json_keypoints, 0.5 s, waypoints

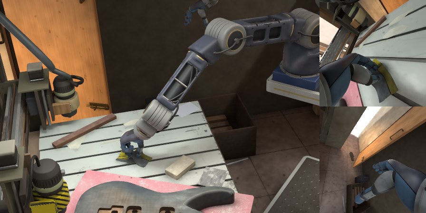R 648 127 998, 0 0 -100, 100 0 0, 81, tips 13 -10 103, 18 89 104, 3 90 105, -11 90 102. L 527 731 819, 0 0 -100, -99 -16 0, 13, tips 13 -25 105, 20 -51 105, 5 -50 105, -8 -34 56. Camera -395 1760 1914, 51 -66 -55, -82 -57 -7
{"right": {"points": [648.5, 127.0, 1118.3, 598.0, 126.8, 998.4, 698.6, 126.9, 998.2], "thumb": [12.5, -10.3, 103.3], "index": [17.8, 89.0, 104.3], "middle": [3.3, 89.6, 105.3], "ring": [-10.6, 89.9, 102.2]}, "left": {"points": [526.4, 730.5, 938.6, 510.5, 728.0, 818.6, 542.8, 733.3, 818.6], "thumb": [12.6, -25.2, 104.7], "index": [20.0, -50.7, 105.4], "middle": [5.2, -50.1, 105.4], "ring": [-8.4, -33.9, 55.7]}}

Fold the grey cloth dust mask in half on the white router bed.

{"right": {"points": [648.7, 126.3, 1118.3, 598.2, 126.2, 998.4, 698.8, 126.2, 998.3]}, "left": {"points": [526.4, 730.4, 958.6, 516.5, 729.0, 838.6, 536.8, 732.3, 838.6], "thumb": [12.6, -34.9, 103.8], "index": [20.2, -40.5, 104.8], "middle": [5.2, -39.9, 104.7], "ring": [-8.6, -33.9, 55.5]}}
